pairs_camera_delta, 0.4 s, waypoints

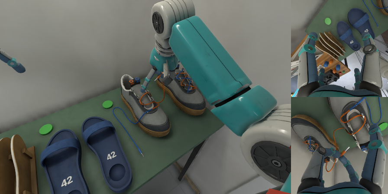R 53 -74 481, -1 42 91, -69 -66 30, 1, tips 0 -7 112, 86 0 116, 0 8 112, -88 0 115. L -309 -28 243, 0 71 70, 81 -41 42, 126, tips 0 73 123, 73 0 123, 0 -73 123, -73 0 123. Base. Head -36 44. Camera 463, 0 -71 -70

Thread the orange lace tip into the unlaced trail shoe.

R: position x=-30 y=-9 z=+15 rotation rx=+3.5 ry=+10.0 rz=+13.8 grip=-1 thumb thumb_x=+0 thumb_y=+3 thumb_z=-2 index index_x=+0 index_y=+0 index_z=+0 middle middle_x=+0 middle_y=-5 middle_z=-3 ring ring_x=-2 ring_y=+0 ring_z=-2 | L: position x=+0 y=+0 z=+0 | base forward=-1 left=+0 turn_left=+0.0
